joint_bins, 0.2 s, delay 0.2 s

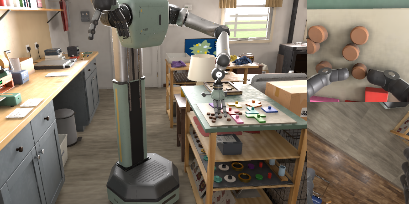R joints -6 139 1 98 -73 47 19, 430 -507 1294, 0 0 -100, 0 100 0, 126, tips 0 -75 145, 23 74 147, 0 74 147, -23 74 147. L joints 68 34 -105 89 -54 -18 95, 510 159 796, 10 -9 -99, -70 70 -14, 23, tips 0 21 129, 23 -98 133, 0 -19 130, -23 -102 129. Torso joints 840. Base. Camera 1276 -1068 1365, -69 64 -33, 69 73 -2

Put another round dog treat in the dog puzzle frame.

128 128 128 128 128 128 128 255 128 128 128 128 128 128 128 128 128 128 128 128 128 128 128 128 128 128 128 26 128 127 128 128 128 128 128 130 128 128 128 128 128 128 128 128
